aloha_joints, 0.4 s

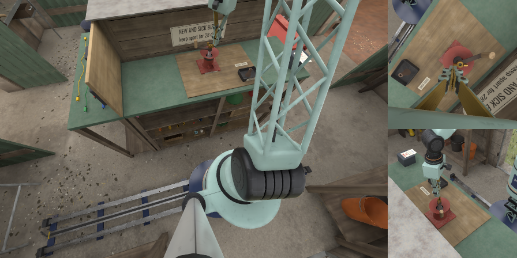R joints 12 37 96 1 47 45, 818 -158 191, 0 1 -100, 84 55 1, 0. Torso joints 157. Camera 38 194 703, 40 -11 -91, -26 -97 0
[0.203, 0.646, 1.674, 0.016, 0.819, 0.779, 0.00, 0.157]

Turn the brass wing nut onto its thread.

[0.132, 0.623, 1.725, 0.003, 0.793, 0.561, 0.00, 0.157]
